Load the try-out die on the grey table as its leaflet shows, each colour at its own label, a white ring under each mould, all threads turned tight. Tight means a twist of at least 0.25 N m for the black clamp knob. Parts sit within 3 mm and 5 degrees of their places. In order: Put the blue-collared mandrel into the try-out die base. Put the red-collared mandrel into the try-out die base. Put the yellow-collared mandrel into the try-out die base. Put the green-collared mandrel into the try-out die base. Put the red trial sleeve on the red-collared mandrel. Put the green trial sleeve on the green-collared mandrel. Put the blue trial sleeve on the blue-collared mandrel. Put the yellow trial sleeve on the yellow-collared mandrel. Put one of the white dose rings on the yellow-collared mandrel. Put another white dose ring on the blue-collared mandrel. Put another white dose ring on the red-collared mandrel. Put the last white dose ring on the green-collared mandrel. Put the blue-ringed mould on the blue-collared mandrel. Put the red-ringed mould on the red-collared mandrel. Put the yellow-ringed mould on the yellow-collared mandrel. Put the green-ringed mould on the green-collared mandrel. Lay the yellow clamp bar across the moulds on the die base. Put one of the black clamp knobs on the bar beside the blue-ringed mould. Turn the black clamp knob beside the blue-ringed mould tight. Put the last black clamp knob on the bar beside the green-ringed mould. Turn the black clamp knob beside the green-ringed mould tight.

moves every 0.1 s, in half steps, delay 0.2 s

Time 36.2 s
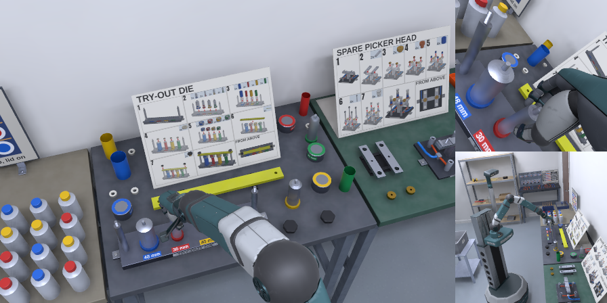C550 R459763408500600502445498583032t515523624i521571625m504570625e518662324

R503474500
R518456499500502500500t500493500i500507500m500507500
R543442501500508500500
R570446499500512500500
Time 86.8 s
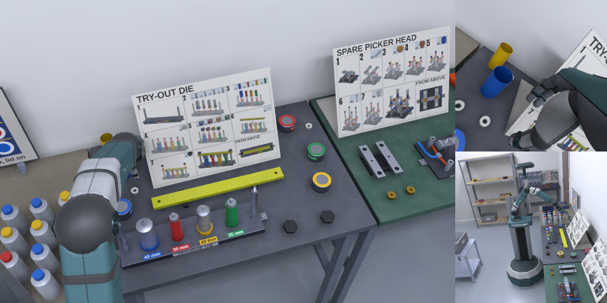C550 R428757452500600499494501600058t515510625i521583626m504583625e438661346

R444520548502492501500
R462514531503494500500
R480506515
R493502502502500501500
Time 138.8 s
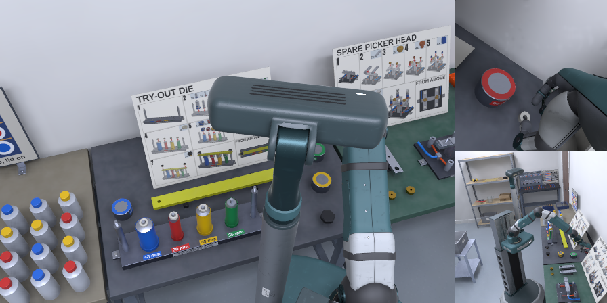C550 R562781512500600499499501600018t517524607i517570607m506543574e567680412

hold
R500500500
hold
R499508502
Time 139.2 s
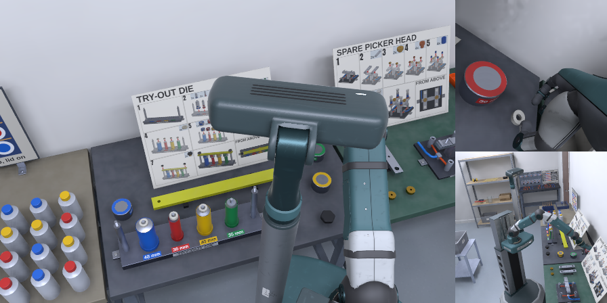C550 R566784516500600500501500600018t517524607i517570607m506543574e568683413

R497524500
R497536500
R498538499
R500528500
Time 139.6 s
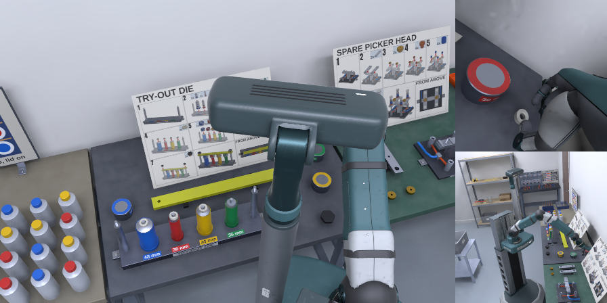C550 R565788516500600500501500600018t517524607i517570607m506543574e568684414

R500514500
hold
Rt500506500i500495501
Rt500507500i500498500
Rt500503499i500498499m500500499
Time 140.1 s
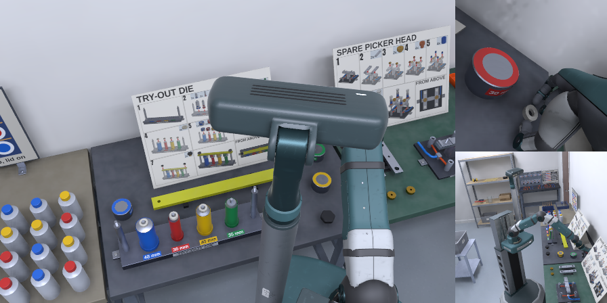C550 R565792516500600500501500600018t517524606i517570607m506543574e568688416

Rt501503498i501497498m500500497
R500500497t501503499i501496499
R495486493500498500500m500500497
R487470487t500503500i500497500m500500497
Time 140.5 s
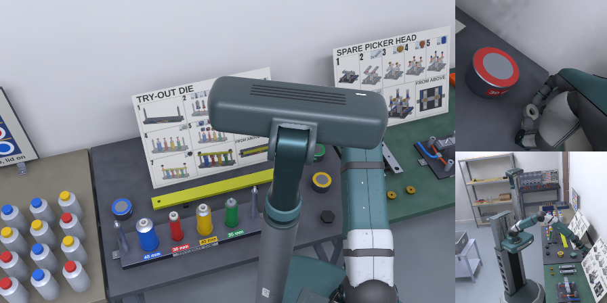C550 R565792516500600500501500600010t517529605i518566606m506543573e568688416

R474452472500496500500t500503499i500496499m500500497
R461440456498492499500t500503499m500500497
R451434443498492499500t501504499i501496499m500500497
R447434438499492502500i501495499m500500497
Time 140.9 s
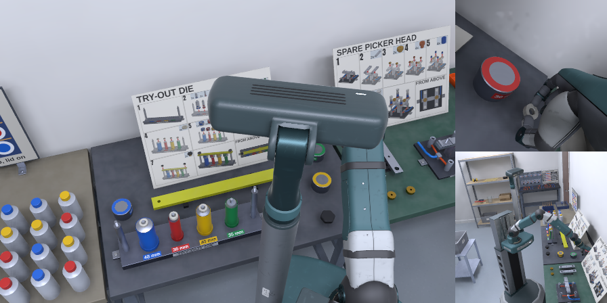C550 R562786513500600500499500600008t518531606i518564607m506543569e567682413

R448434433500490500500m500500497
R447434432498490499500t500505498m500501498
R445436431497490500500
R443440430497488500500
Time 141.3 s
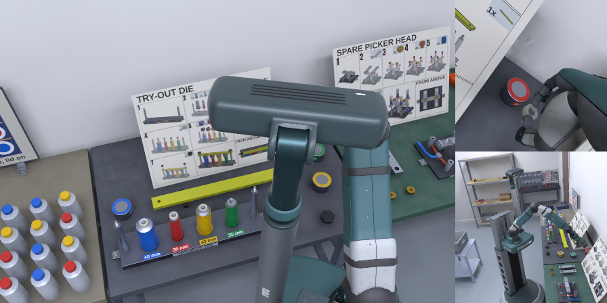C550 R552772499500600501492499600008t518531606i518564607m506543565e563667400

R440446427497486500500m500501499
R437450425499486502500
R434456422499484502500
R430464421497482500500
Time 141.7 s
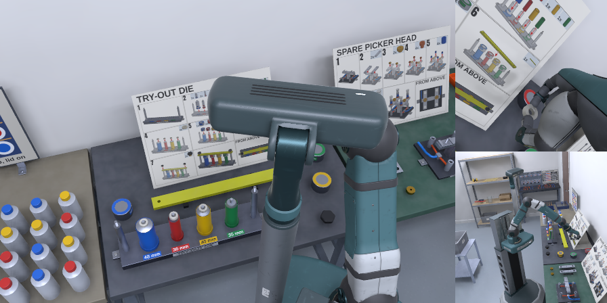C550 R540759484501600500483500599008t518531606i518564607m506544564e560656384

R428472420497482500500
R428478417499482502500
R427482415499480502500
R429488413497478500500
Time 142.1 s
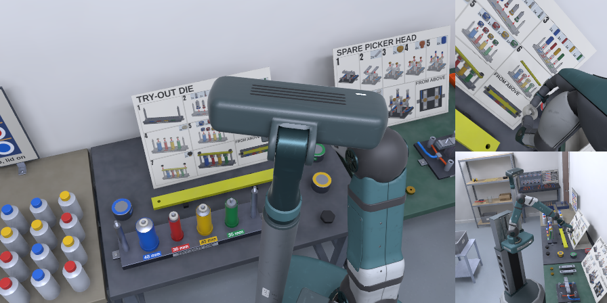C550 R527751467501600500471500596008t518531606i518564607m506545563e559649370

R430496411497478500500
R431500410499478502500
R436502406499476502500
R442504403499476502500
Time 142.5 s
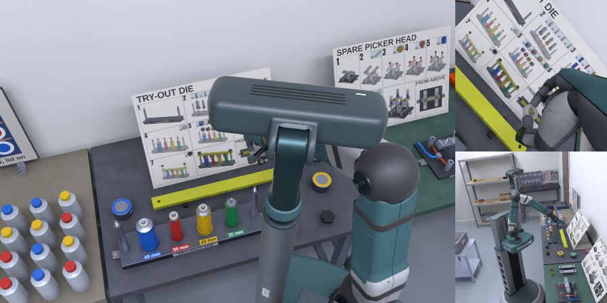C550 R513748448501600500456500590008t518531606i518564607m506545563e560646358

R449514406497478500500
R459524417497480500500
R471532444499486502500
R484532469
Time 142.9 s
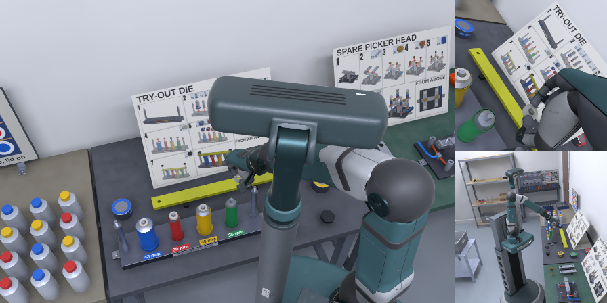C550 R502750428501600501441500581008t518531606i518564607m506545563e562644349

R491520485
hold
R497500498500498500500
hold
